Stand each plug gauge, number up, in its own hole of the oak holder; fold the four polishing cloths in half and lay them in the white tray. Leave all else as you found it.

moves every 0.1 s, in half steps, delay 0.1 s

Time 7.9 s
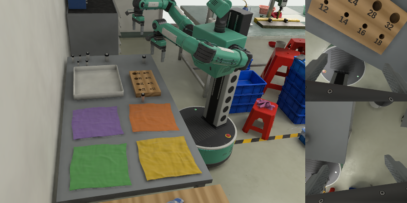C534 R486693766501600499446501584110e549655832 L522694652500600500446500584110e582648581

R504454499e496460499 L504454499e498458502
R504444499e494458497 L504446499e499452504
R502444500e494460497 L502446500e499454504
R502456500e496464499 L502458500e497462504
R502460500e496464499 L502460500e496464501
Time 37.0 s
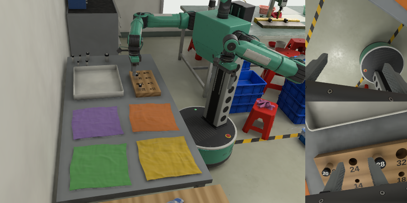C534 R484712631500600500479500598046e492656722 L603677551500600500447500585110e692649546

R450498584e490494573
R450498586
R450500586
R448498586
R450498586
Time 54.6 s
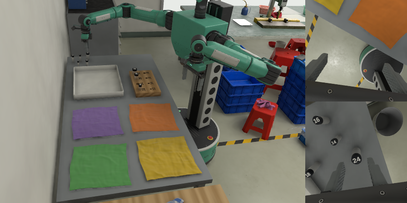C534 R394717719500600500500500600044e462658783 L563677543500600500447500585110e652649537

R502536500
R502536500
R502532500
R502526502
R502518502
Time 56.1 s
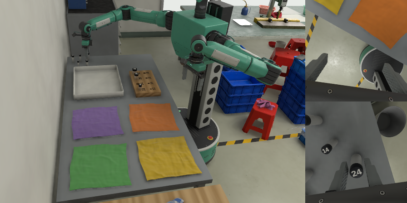C534 R394729719500600500499500600027e462662782 L563677543500600500447500585110e652649537

R502498502500500500494
hold
R502498500500500500494
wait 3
R502482502
R502462502
R502434500
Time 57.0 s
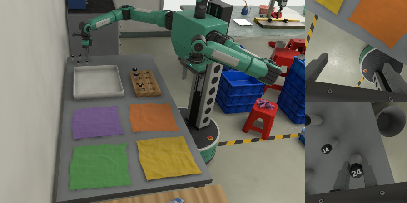C534 R394728719500600500499500600023e462661782 L563677543500600500447500585110e652649537

R504414499
R511412491
R522422483
R541450465
R557476451500498500500e499490496
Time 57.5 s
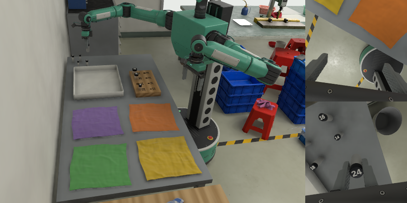C534 R396709717500600500499500600023e462656783 L563677543500600500447500585110e652649537

R566492442500496500500e495494491
R568496440500496500500e494494487
R569498438500496500500
R569498438500496500500
R568496440500496500500
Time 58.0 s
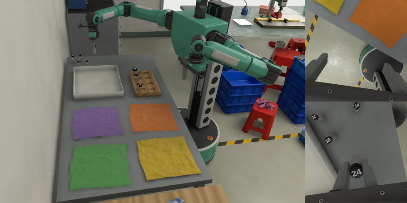C534 R412707703500600500496500600023e462654782 L563677543500600500447500585110e652649537

R568498442500496500500
R568498440498494500500
R566498440
R568496440500496500500e483492457
R566496442500496500500
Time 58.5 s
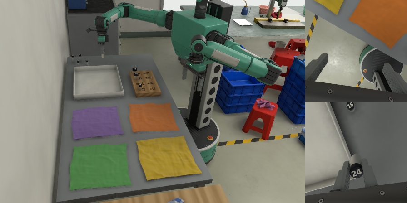C534 R429707686500600500492500600023e458655775 L563677543500600500447500585110e652649537

R566496440500496500500
R568498440500496500500
R568498442500496500500
R568498440498494500500
R566498440
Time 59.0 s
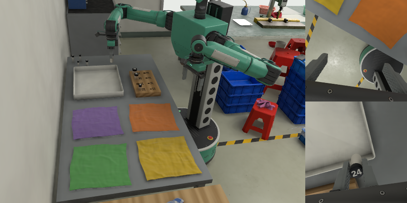C534 R447707670499600501489499599023e454654763 L563677543500600500447500585110e652650537

R566498442500496500500e486496434
R566496442500496500500e489490432
R568496440500496500500
R566498442500496500500
R566496442498496500500
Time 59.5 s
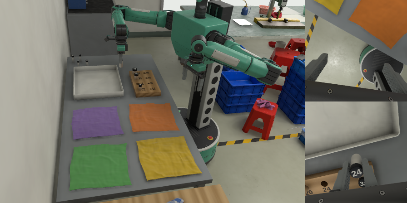C534 R464707654499600500485499599023e451653746 L563677543500600500447500585110e652649537

R568498442498496500500
R566498442500494500500
R566496442
R566498442498496500500
R561510447498496500500e512500427
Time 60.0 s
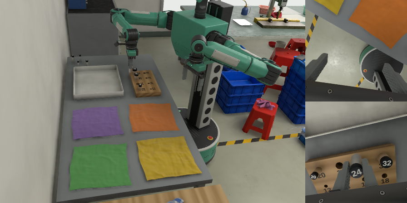C534 R482707638499600501481499598023e451653725 L563677543500600500447500585110e652649537

R552524454
R539540467
R525548479
R511540493
R504524501
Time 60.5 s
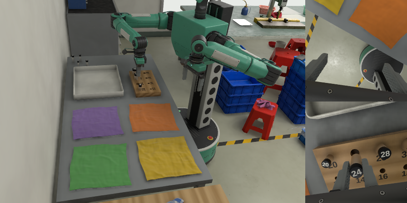C534 R494715627499600500479499598023e454656711 L563677543500600500447500585110e652650537

R501510504
hold
hold
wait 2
R499498504
R498498504
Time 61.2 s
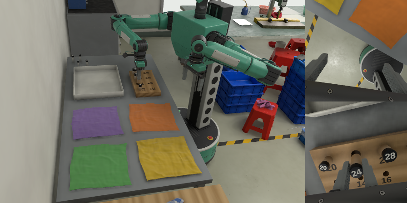C534 R494718627499600500479500598023e454658710 L563677543500600500447500585110e652650537

hold
R499496504
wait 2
R502498502
R502500500
R500502500
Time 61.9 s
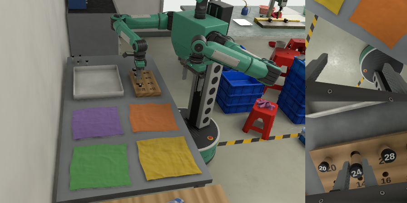C534 R494719627499600500479500598023e454658711 L563677543500600500447500585110e652650537

R500502502
R500502502
R502502502
R502502502
R502502502
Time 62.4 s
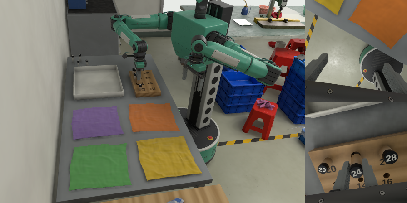C534 R494720627499600500479500598023e454659710 L563677543500600500447500585110e652650537

hold
hold
R500498502
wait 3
R501502504
R501508504
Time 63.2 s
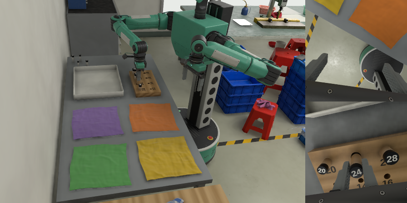C534 R494721626499600500479500598023e454659710 L563677543500600500447500585110e652650537

R502512502
R504516502
R502514502
R502510502
R502504502
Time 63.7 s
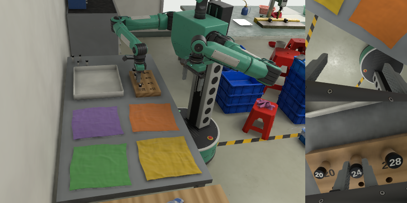C534 R494724626499600500479500598023e454661710 L563677543500600500447500585110e652650537

R501502504
hold
hold
hold
R502498502500500498519
hold
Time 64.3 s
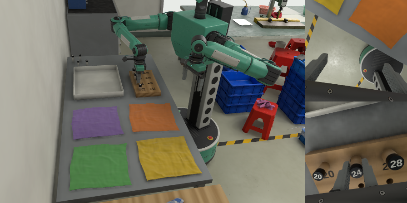C534 R494725627499600500479500598023e454662710 L563677543500600500447500585110e652650537

hold
hold
hold
hold
R502492502
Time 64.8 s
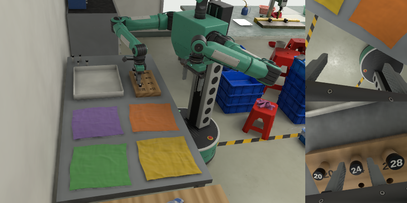C534 R494725627500600500479500598042e454662710 L563677543500600500447500585110e652650537

R502478502
R495458507
R482436516500498500500
R462438527
R440462541500502498500
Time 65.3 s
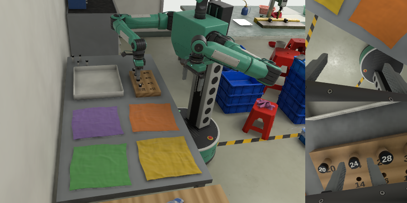C534 R491715628500600500478500598042e453658712 L563677543500600500447500585110e652650537

R427486551500504498500
R420496554500506498500
R420498554500506500500
R420500554500506500500
R420498554500506502497e498496564
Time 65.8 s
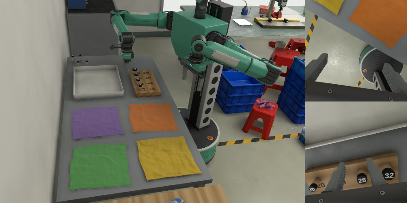C534 R472712641501600500482500598042e451656730 L563677543500600500447500585110e652650537

R423500552500506500500e500494559 Le498494500
R423500552500506500500
R420502554500506500500
R419494552500506502500
R420498554500506502500
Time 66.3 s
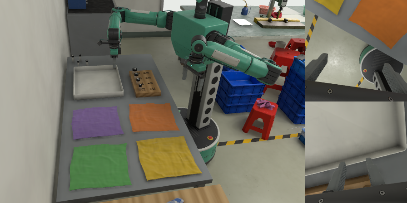C534 R450713654501600500488500599039e451656747 L563677543500600500447500585110e652649537

R420498554500506500500
R420500554500506500500
R421500552500506500500
R423500552502506500500
R423498552502506500500
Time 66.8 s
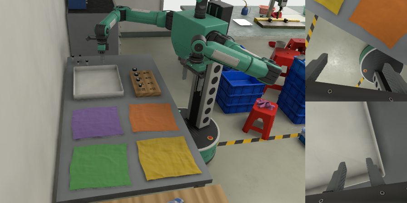C534 R429713668501600500493501600039e453656758 L563677543500600500447500585110e652649537

R423500552500506502500e506496519
R421500552500506502500e504494515
R420498554500506500500
R427504547500504500500
R438516540
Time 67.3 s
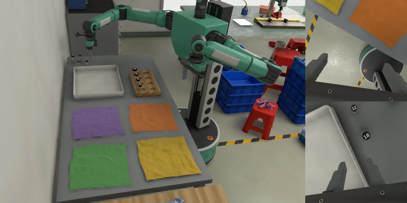C534 R408713682501600500498500600039e454656763 L563677543500600500447500585110e652649537

R456520531
R471514520
R484506512
hold
hold
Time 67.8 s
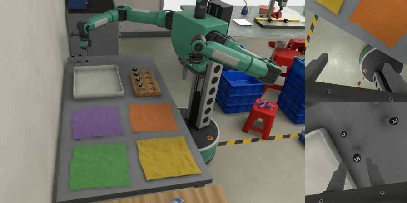C534 R399717688501600500499500600039e454658763 L563677543500600500447500585110e652649537

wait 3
R502500500
hold
hold
R502498500
hold
hold
R502506502
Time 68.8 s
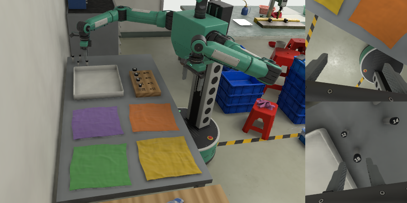C534 R399717687501600500499500600039e454658763 L563677543500600500447500585110e652649537

R501516504500500502500
R501530506
R501538506
R501538504
R500532502
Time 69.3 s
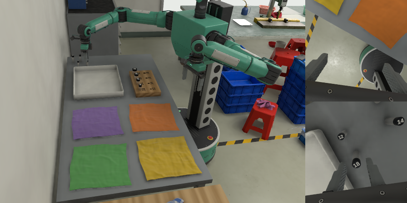C534 R399724688500600500499500600039e454660763 L563677543500600500447500585110e652649537

R502522500
R502514500
hold
R502500502
R502498502500502500494
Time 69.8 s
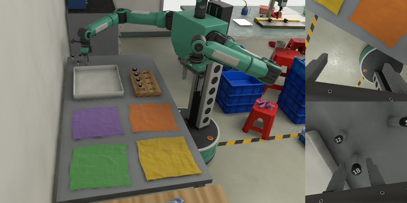C534 R399729688500600500499500600039e454662763 L563677543500600500447500585110e652649537

hold
R502498500500500500494
hold
R502498500500500500494
hold
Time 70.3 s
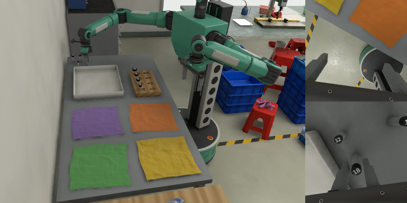C534 R399729688500600500499500600021e454662763 L563677543500600500447500585110e652649537

R500498502500500500494
hold
R502498502498500502494
hold
R502498502500500500500
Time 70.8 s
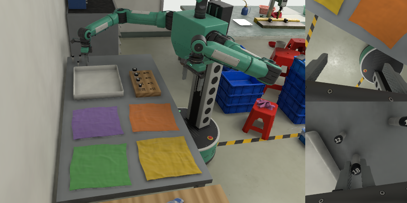C534 R399729688500600500499500600017e454662763 L563677543500600500447500585110e652649537

hold
hold
R502482500
R502462500
R502434502
